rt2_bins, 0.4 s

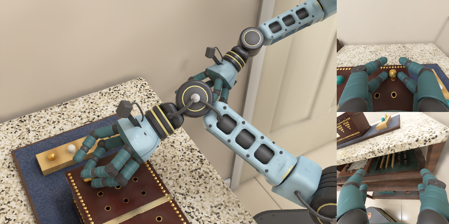R 394 -211 770, 68 57 -46, 49 -82 -30, 112, tips 19 -66 131, 19 66 131, -19 66 131, -19 -66 131. L 623 137 942, 85 37 -38, 40 -92 -1, 23, tips 19 20 131, 19 -19 131, -19 -19 131, -19 19 131. Base. Camera 509 622 1545, -3 -72 -69, -100 4 1

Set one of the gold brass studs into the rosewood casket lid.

0 128 128 128 128 128 128 0 128 128 128 128 128 128 128 128 128 128 128 128 129 128 128 128 126 130 192 128 127 128 128 129 127 128 127 128 128 128 128 128 128 128
